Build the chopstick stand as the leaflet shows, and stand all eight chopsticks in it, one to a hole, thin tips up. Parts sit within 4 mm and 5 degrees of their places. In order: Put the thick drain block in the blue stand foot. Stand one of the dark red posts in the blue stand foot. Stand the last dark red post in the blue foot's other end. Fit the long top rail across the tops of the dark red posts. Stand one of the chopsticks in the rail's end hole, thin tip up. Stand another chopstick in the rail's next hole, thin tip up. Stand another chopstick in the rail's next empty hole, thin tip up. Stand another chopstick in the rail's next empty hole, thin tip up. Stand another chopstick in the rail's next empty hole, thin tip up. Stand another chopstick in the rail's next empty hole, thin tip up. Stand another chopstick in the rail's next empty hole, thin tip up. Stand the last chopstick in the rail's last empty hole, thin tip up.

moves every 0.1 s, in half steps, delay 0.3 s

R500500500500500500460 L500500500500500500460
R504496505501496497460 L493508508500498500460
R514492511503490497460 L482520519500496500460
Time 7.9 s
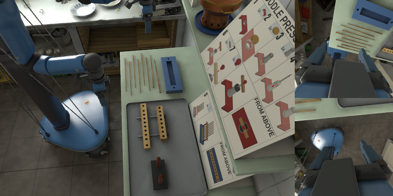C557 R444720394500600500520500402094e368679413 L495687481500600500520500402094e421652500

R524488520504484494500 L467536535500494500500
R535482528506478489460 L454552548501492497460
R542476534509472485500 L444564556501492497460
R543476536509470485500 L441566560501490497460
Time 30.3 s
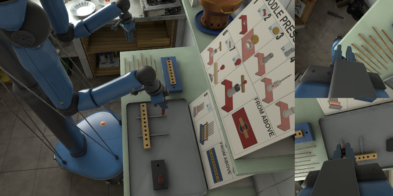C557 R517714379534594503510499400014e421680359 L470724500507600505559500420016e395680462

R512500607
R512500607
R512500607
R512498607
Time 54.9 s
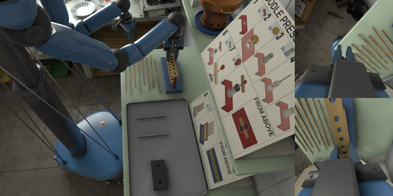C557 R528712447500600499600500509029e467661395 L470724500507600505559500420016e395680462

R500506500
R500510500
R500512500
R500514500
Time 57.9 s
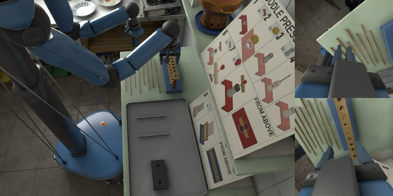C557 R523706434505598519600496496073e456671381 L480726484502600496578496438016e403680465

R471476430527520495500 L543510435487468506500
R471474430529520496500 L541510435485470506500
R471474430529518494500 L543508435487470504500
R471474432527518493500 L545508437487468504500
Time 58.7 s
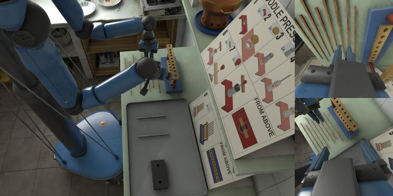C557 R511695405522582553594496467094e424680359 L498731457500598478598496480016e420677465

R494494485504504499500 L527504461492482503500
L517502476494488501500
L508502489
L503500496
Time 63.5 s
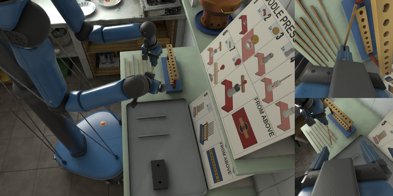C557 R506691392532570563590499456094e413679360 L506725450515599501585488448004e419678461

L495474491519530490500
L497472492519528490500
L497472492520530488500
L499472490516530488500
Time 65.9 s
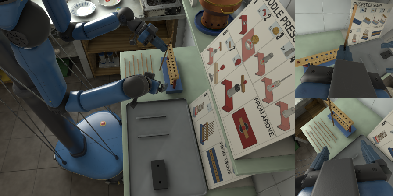C557 R506691392532570563590499456094e413679360 L519683434578550461460491409004e398680464

L532476486498522486500
L538490491499512492500
L539502495
L527510497
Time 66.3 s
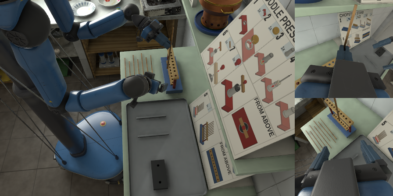C557 R506691392532570563590499456094e413679360 L524675430574536443439499421004e404680464

L510514499500500500500
L500514500
L498510502
hold
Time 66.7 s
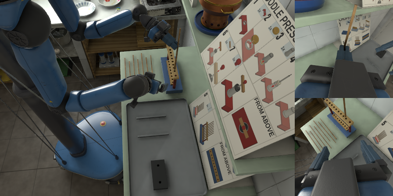C557 R506691392532570563590499455094e413679360 L531676429572534440436500423004e412679464

L500502500
hold
hold
L500502500
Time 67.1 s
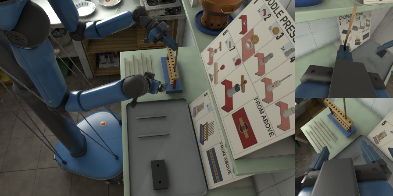C557 R506691392532570563590499456094e413679360 L531677429572534440436500423004e411679464

L500504498
L500504498
L500506500
L500506500
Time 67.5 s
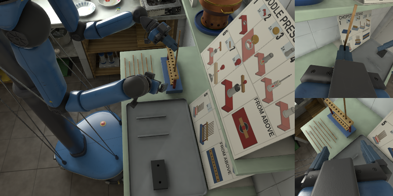C557 R506691392532570563590499456094e413679360 L531678429572534440436500423004e411679464

L500506500
hold
hold
hold
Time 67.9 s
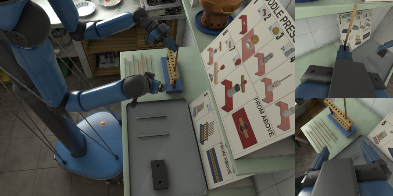C557 R506691392532570563590499456094e413679360 L531679429572534440436500423004e411679464

L500520500
L500540500
L498552500
L498558502
L498562500
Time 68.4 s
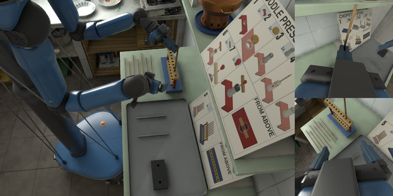C557 R506691392532570563590499456094e413679360 L531681429572534440436500423004e411679464

L500560500
L500546500
L498530502
L498516502
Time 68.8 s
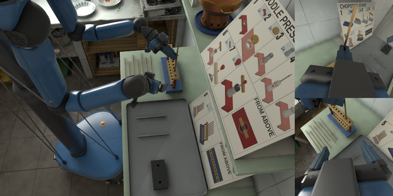C557 R506691392532570563590499456094e413679360 L531694429572534440436500423004e408679464

hold
hold
hold
hold
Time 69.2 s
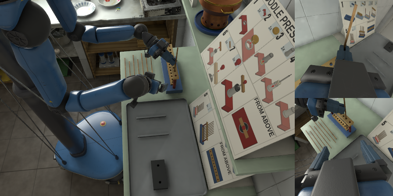C557 R506691392532570563590499456094e413679360 L531702429572534440436500423004e408680464

hold
L500498498
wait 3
L500500500
hold
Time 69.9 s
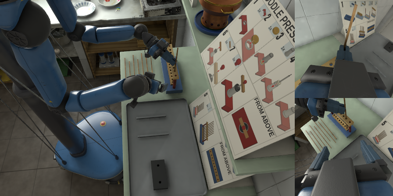C557 R506691392532570563590499456094e413679360 L531702429572534440436500423004e408680464

L502502500
L500506500
L500506500
L500506500
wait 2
L500506500
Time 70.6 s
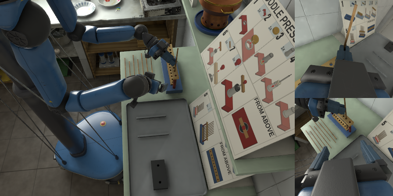C557 R506691392532570563590499456094e413679360 L531702429572534440436500423004e408679464

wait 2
L500502500
L500498500
L500494500
L500492500
hold
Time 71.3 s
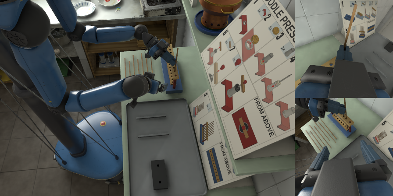C557 R506691392532570563590499456094e413679360 L531702429573534440436500423004e408680464

L498496500
hold
hold
hold
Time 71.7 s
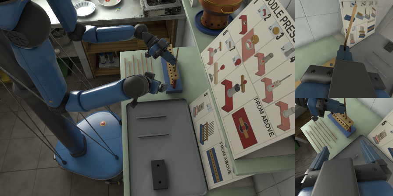C557 R506691392532570563590499456094e413679360 L531701429572534440436500423004e408680464

L500502500
L500504500
L500504500
L500506500
L500506500
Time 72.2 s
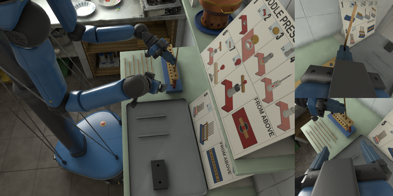C557 R506691392532570563590499456094e413679360 L531701429572534440436500423004e408680464

L500506500
hold
hold
hold
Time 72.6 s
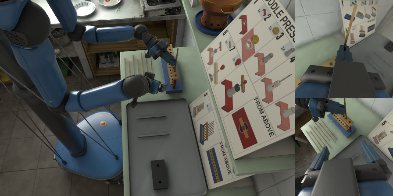C557 R506691392532570563590499456094e413679360 L531703429572534440436500423004e408680464

L500512500
L500526500
L500530500
L500524500500500500510
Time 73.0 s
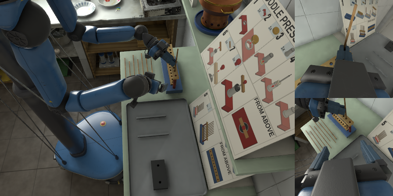C557 R506691392532570563590499456094e413679360 L531703429572534440436500423004e408679464

L500512500
L500504500
hold
hold
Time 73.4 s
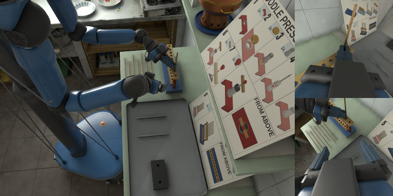C557 R506691392532570563590499456094e413679360 L531709429572534440436500423004e409679464

hold
hold
hold
hold
hold
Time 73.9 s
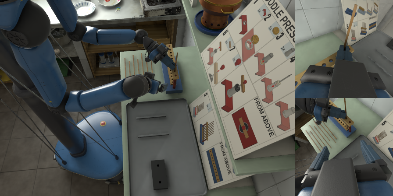C557 R506691392532570563590499456094e413679360 L531709429572534440436500423004e409679464

hold
hold
hold
L482498516500498502503
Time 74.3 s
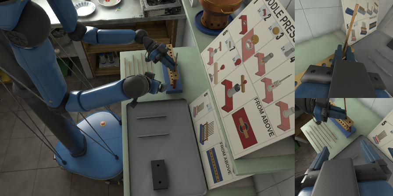C557 R506691392532570563590499456094e413679360 L531710429572534440436500423014e409679464

L464496530501496504500
L462502527503486510500
L471504518502476518500
L478506513501472520500
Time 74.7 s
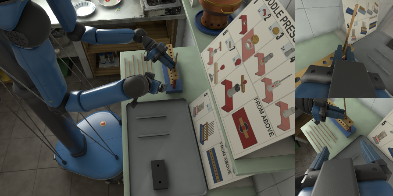C557 R506691392532570563590499456094e413679360 L528709431573535441437499422014e407680464

L483508510501470520500
L483508506503470523500
L483508506503472523500
L483508510501470522500
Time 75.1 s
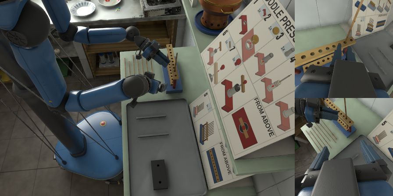C557 R506690392532570563590499456094e413679360 L522710436577546455452493412017e398680464

L483508510501470522500
L481508510503470523500
L483506510503470521500
L483506510503470521500
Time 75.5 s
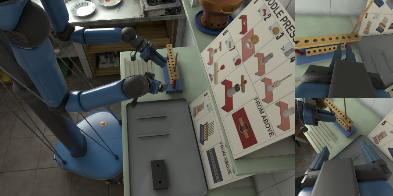C557 R506691392532570563590499456094e413679360 L519712437576558471472489405017e395680464

L481508508501470522500
L479508507501470522500
L477508507503470523500
L477506507503472523500
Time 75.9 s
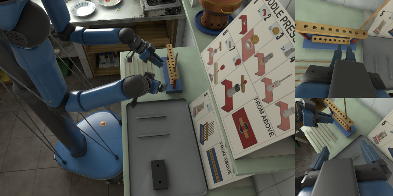C557 R506691392532570563590499456094e413679360 L514714439569572491499489401017e396680465

L479508507501472522500
L479508505501470522500
L479508507501470522500
L483508506495470522500
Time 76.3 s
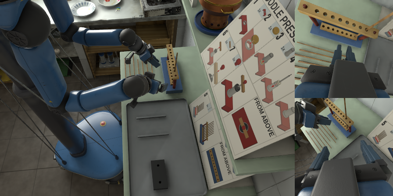C557 R506691392532570563590499456094e413679360 L510715441558581505520491402017e401680463

L485512506491470519500
L489514507488470517500
L493514507486470514500
L495516507484472514500
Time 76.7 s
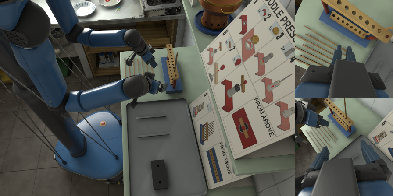C557 R506691392532570563590499455094e413679360 L505717442539591516546496411017e408680460

L497516506480472512500
L497516506480472512500
L497514506480470512500
L499514506481470510500
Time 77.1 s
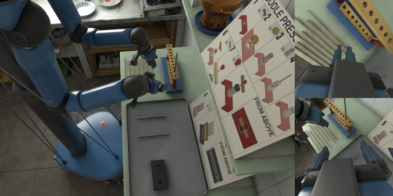C557 R506691392532570563590499455094e413679360 L504721444526596512565492425017e413679459

L499516506481472510500
L497516506480472512500
L497514506480472512500
L499514504482470512500
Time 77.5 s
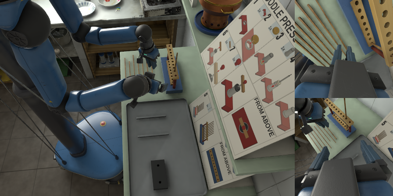C557 R506691392532570563590499456094e413679360 L503725445516599502581488443017e416678460

L499514504482470512500
L499514504481472510500
L499514504481472510500
L499514504481472510500
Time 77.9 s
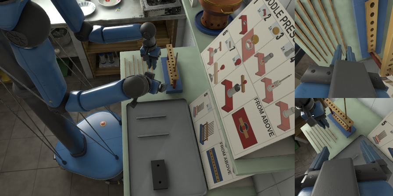C557 R506691392532570563590499456094e413679360 L503728446508599490593489465017e419678461

L501512504481470510500
L501512506482472512500
L501510504485476510500
L500508502487482506500
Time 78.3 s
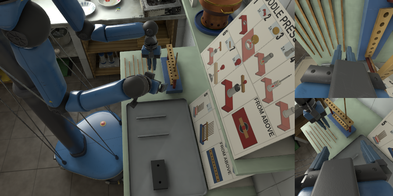C557 R506691392532570563590499456094e413679360 L503731447504597477599493487017e421677463

L500506502492488503500
L498504502498494502500
L498500500
hold
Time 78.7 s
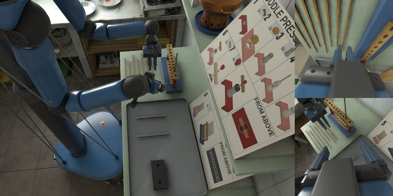C557 R506691392532570563590499456094e413679360 L503733448502594466600499505017e422677465

hold
L500508512
L498516528
L496526546
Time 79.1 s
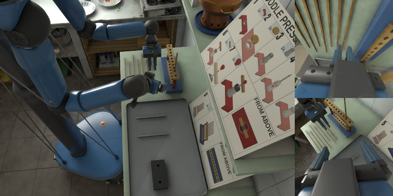C557 R506691392532570563590499456094e413679360 L503734448502594466600500506017e422677465

L497534556
L497536552
L497532542
L499528524500500500500
